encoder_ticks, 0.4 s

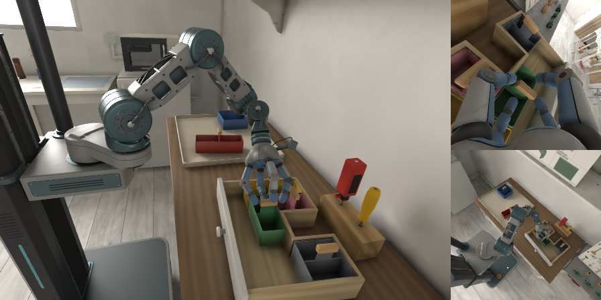R joints 43 -59 46 101 59 37 167, 543 -263 110, -8 -73 -67, -99 11 0, 57, tips 0 -38 158, 38 0 157, 0 39 158, -38 0 157. Torso joints 571. Base. Camera 267 -742 562, 25 84 -49, 97 -26 5
2539,1378,2576,3196,2716,2467,3947,57,0,-38,158,38,0,157,0,39,158,-38,0,157,571,0,0,2048

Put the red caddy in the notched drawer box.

2516,1357,2496,3226,2756,2509,3906,57,0,-38,158,38,0,157,0,39,158,-38,0,157,571,0,0,2048
